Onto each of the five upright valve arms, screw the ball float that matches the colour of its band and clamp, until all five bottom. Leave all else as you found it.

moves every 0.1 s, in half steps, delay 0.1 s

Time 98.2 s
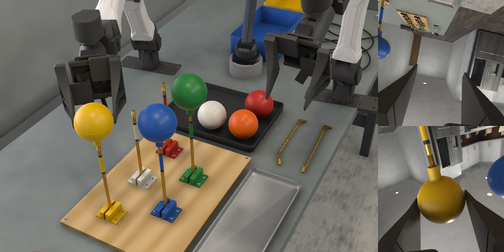C537 R454639454516493402599500516075 L544644458451539422586505448075

R443492444496522502500
R450492422496522502500
R463492427496516502500
R495494471497504499500
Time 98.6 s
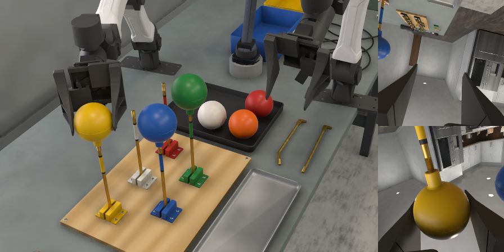C537 R453639446513493401599500513075 L544644458451539422586505448075

R529496517497492499500
R549498558499482498500
R550498587502480499500
R526498574502488499500
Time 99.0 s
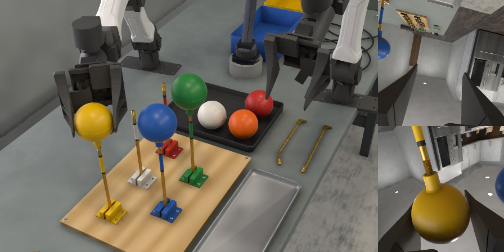C537 R455639448516492402599500516075 L544644458451539422586505448075

R500496540500500500500
R470494484498512501500
R445492445498522501500
R451490421496520502500
